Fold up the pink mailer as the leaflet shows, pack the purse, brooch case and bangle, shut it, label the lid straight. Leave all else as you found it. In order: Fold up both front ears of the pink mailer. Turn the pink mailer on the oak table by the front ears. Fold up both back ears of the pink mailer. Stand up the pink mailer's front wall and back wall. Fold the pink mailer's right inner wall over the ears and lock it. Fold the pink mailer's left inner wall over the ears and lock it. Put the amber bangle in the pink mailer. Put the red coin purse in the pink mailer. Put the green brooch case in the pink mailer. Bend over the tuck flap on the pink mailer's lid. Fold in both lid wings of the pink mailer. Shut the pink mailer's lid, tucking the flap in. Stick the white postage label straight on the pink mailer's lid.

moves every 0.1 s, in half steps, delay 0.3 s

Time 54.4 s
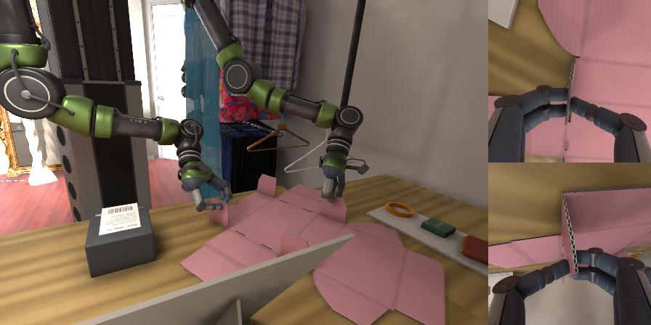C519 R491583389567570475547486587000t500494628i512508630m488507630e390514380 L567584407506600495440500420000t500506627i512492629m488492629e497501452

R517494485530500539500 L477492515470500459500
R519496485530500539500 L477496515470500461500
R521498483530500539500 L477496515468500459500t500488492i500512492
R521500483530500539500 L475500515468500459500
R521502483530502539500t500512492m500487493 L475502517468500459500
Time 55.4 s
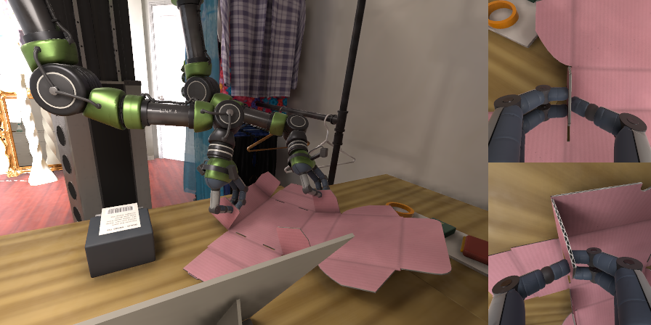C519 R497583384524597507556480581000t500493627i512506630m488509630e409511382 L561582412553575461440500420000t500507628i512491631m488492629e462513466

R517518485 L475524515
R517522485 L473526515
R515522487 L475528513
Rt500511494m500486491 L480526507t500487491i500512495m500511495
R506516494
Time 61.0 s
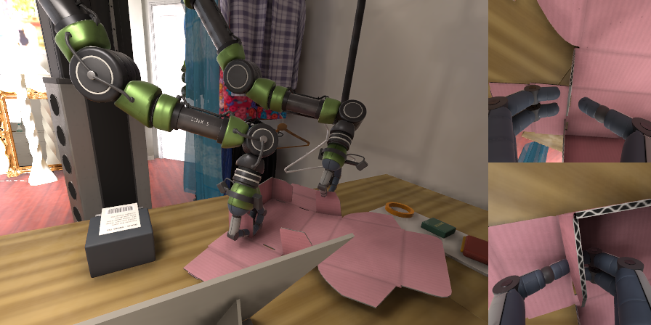C519 R507594377512598516558480579000t500493628i512507629m488508629e430504380 L563581411494600504446500416021t500519629i512480630m488481630e498500452

Lt500498502i500504501m500504501
Lt500498502
Lt500496501i500505500m500505500
Lt500495500i500505500m500505500
Lt500495500i500505500m500505500
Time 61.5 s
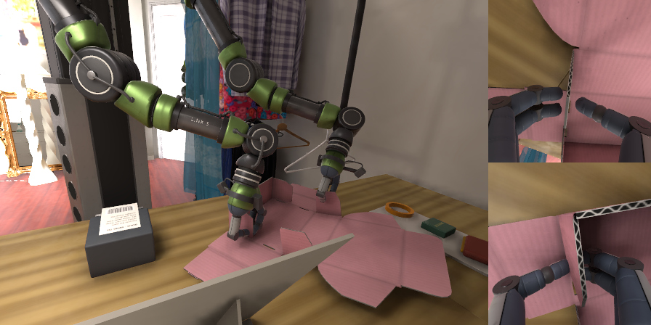C519 R507594377512598516558480579000t500493628i512507629m488508629e430504380 L563585411494600504445500416015t500516629i512484630m488484630e499499451

Lt500495500i500505500m500505500
Lt500495500i500505500m500505500
Lt500499500i500501500m500501500
Lt500495495i500504497m500504497
Lt500489491i500508494m500508494
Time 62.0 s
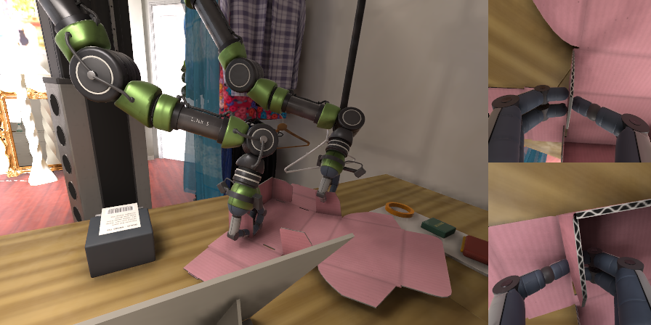C519 R507594377512598516558480579000t500493628i512507629m488508629e430504380 L563585411494600504445500416001t500509630i512491631m488491631e499499451

Lt500485488i500511492m500511492
L498498500i500511494m500511494
Lt500487491
hold
Lm500511494
hold
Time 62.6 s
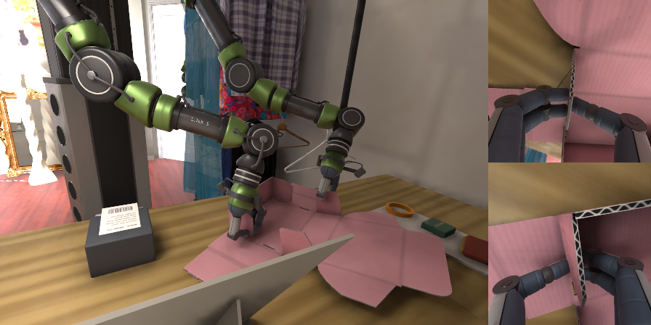C519 R507594377512598516558480579000t500493628i512507629m488508629e430504380 L563585411494600504445500416000t500507628i512492629m488492630e499499451

L496500500
hold
L494498500496500494500
L488496505491500482500
L482494509485500471500
L478494511480500465500
L477496513478500461500
L477496513478500461500
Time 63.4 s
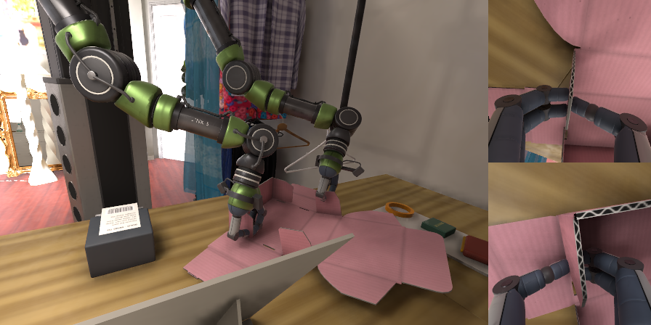C519 R507594377512598516558480579000t500493628i512507629m488508629e430504380 L562585411499600501445501416000t500507628i512493630m488492630e497501452

L477498513478498461500
L477498513478498461500
L477500513478498461500
L479502513478498459500
L479504513478498459500
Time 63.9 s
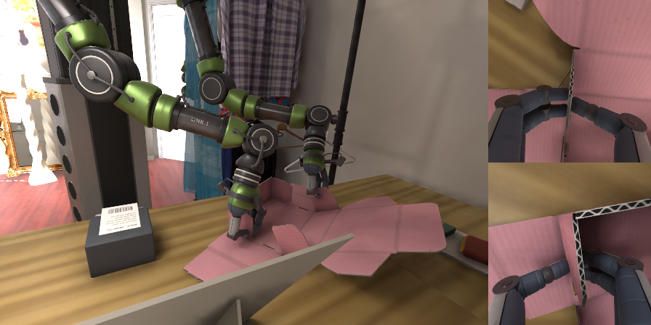C519 R507594377512598516558480579000t500493628i512507629m488508629e430504380 L559585413524596488446503416000t500507628i512492630m488492630e477510460

L478506511478498459500
L479508513482498467500
L477510513489498476500t500488492i500511492m500511494
L477514513
L477516513500498494500
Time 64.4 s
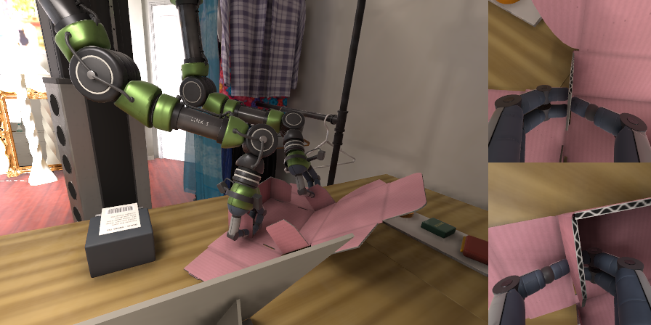C519 R507594377512598516558480579000t500493628i512507629m488508629e430504380 L556585415549584475448505415000t500507628i512492630m488492629e459513466

L477520513
L477522513
L477526513
Ri500491496 L476528511
L478530511
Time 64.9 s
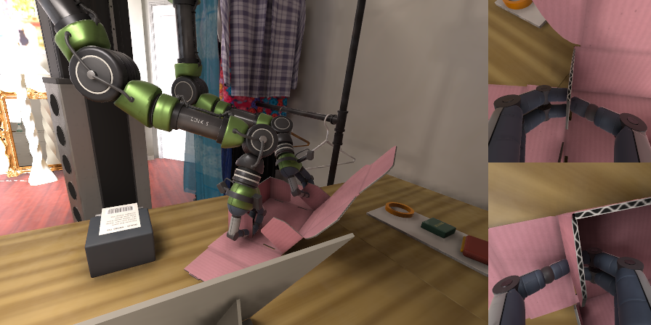C519 R507594377512598516558480579000t500493628i512507629m488508629e430503380 L553586417556579474450507414000t500507628i512492629m488493630e452514468

L480532509
L484530507t500489493i500511496m500512492
hold
L492516502
hold
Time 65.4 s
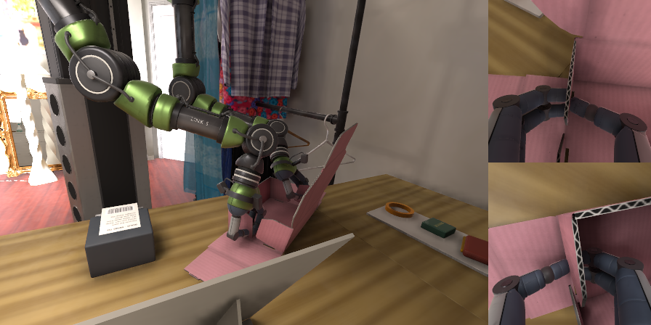C519 R507594377512598516558480579000t500493628i512507629m488508629e430503380 L550590419556578474450507414000t500506627i512492628m488492630e449514469

hold
L496514500509500512500
L496520500513500519500
L498520500513500519500t500490494m500513490
L498516500
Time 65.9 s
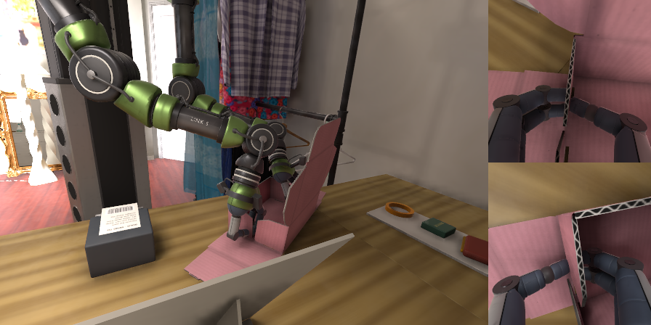C519 R507594377512598516558480579000t500493628i512507629m488508629e430503380 L549591420556578474450507414000t500506627i512492628m488492631e449514469

hold
Lt500491496
hold
hold
L500510500498502500500
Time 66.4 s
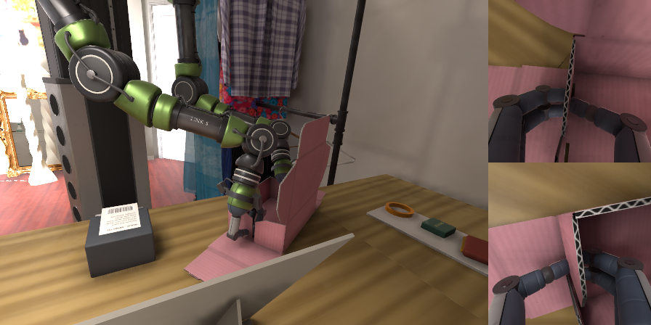C519 R507594377512598516558480579000t500493628i512507629m488508629e430503380 L549593420550584478450508414000t500506626i512492629m488492630e452514468

L500510502494502494500
L502510504490500492500t500492497
Rt500509495i500494498m500489494 L502508506490500490500
Rt500503498i500498499m500496498
Rt500499500i500501500m500501500 L502508502496500496500
Rt500498500i500502500m500502500
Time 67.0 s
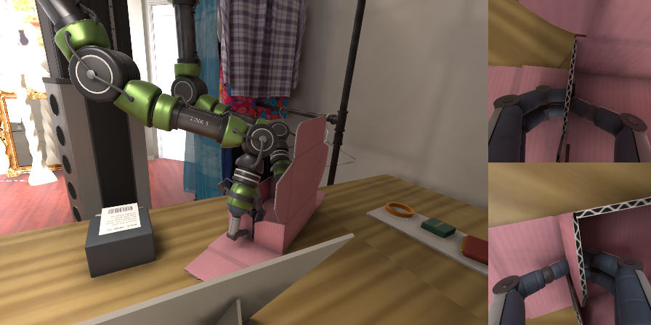C519 R507594377512598516558480579000t500493628i512507629m488508629e430503380 L549593420552582475449506414000t500506627i512492629m488492630e452514468

Rt500497500i500503500m500503500
Rt500496500i500504500m500504500
Rt500486501i500512500m500512500 Li500509496m500514489
Rt500486501i500512500
Ri500510501
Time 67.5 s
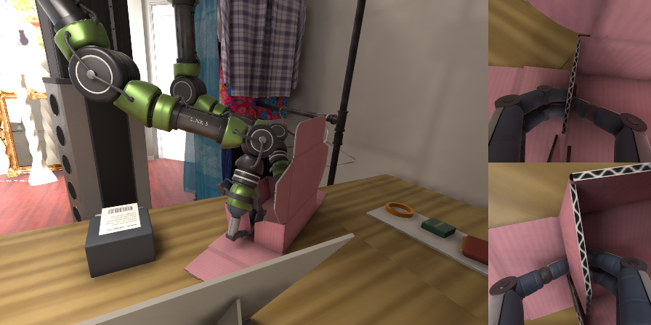C519 R507594377512598516558480579003t500490628i512510630m488511630e430503380 L549593420555579473450505414000t500506627i512493629m488492630e451514469

hold
hold
hold
hold
Lt500492498i500509495m500514488
R500494500
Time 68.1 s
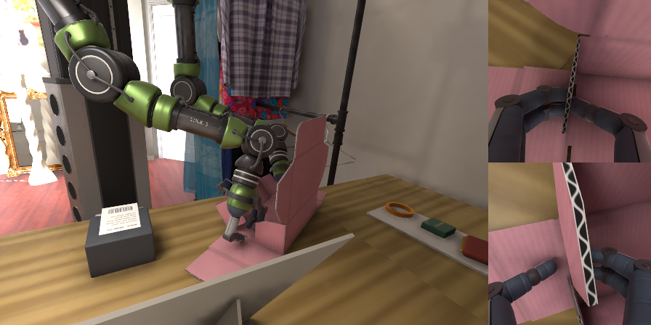C519 R507594377512598516558480579030t500476629i512523631m488522630e430504380 L550593420555579473450505414000t500506627i512493629m488492630e451514469

R500470500
R498442500
R498420500
R496412494502500498500t500496500i500505500m500505500
R482428465506500490500t500494500i500506500m500507500
R467452429513498479500
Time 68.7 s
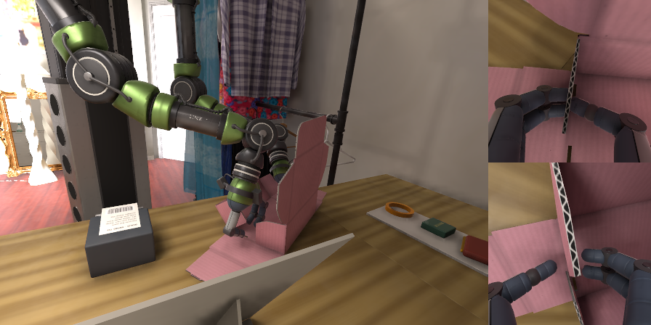C519 R507589377512598516558480579030t500476629i512523631m488522630e429504380 L550593420555579473450505414000t500506628i512493629m488492630e451514469

R453484398517494473500i500503500
R445506384521492469500 L496508500
R439516381519492469500
R433522383519490471500
R431532391519490471500
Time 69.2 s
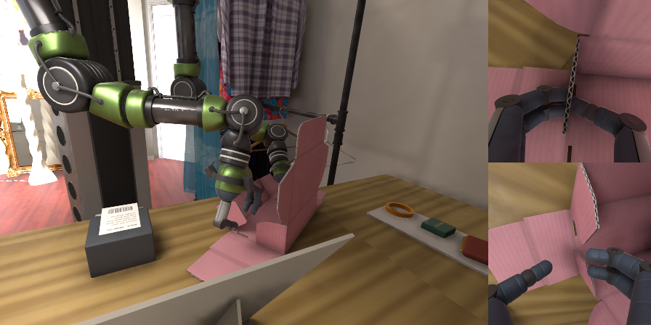C519 R502579367522595523555469578042t500470629i512528631m488529630e417509377 L550593421555579473450505414000t500507628i512493629m488492630e451514469

R434542405519488471500
R451536434515492479500
Lt500492497m500514487
R489508484502498494500
hold
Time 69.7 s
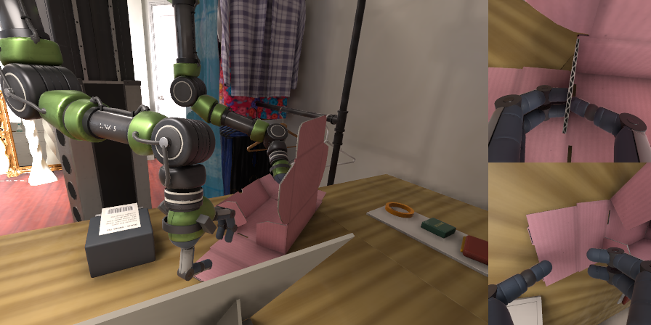C519 R491584346537585538541448575042t500470629i512529631m488529630e401513373 L550593420555579473450505414000t500507628i512493629m488492630e451514469

hold
hold
R510480542490502502500t500504500i500496500m500496500 L498508500504500506500
R520460581480502505500t500505500i500495500m500495500 L498508500509500512500
R529448615472504505500i500495500 L498506500511500516500
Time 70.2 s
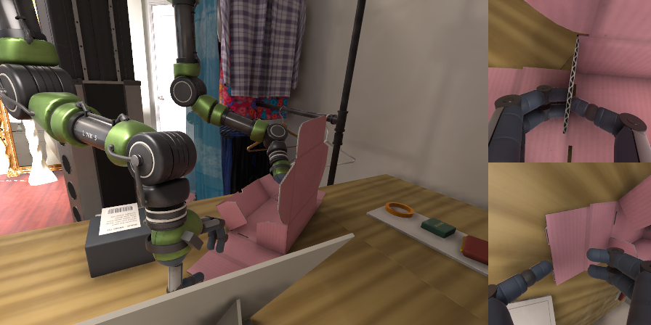C519 R489586342540582541538445575042t500470629i512529631m488529630e399513373 L550593420555579473450505414000t500507628i512493629m488492630e451514469

R532446629470504505500t500504500i500496500m500495500 L498506500511500518500
R532446635470506503500t500503499i500497499m500498500 L498506500511500518500
R532446635468506503500t500502500i500498500m500498500 L498506500513500517500
R530460633462506504500t500503499i500497499m500498500 L498506500513500517500
R526478623460506504500t500499500i500500501m500500501 L498506500513500515500
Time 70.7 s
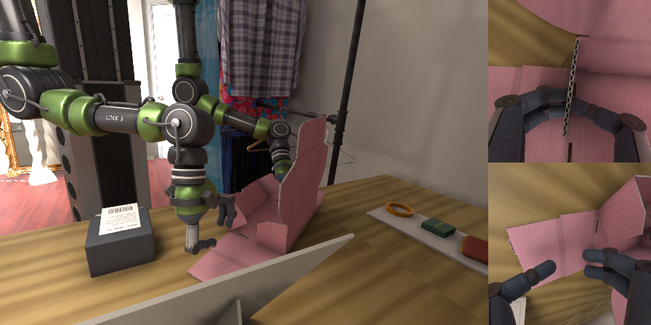C519 R493579359537589528541458581031t500475629i512523631m488524630e395513376 L549593420549584477449506414000t500507628i512493629m488492629e453514468

R518490589468504501500t500500501m500499500 L498506500509500512500
R508496552i500501500 L498506500506500508500
hold
R498500506498500500500
hold
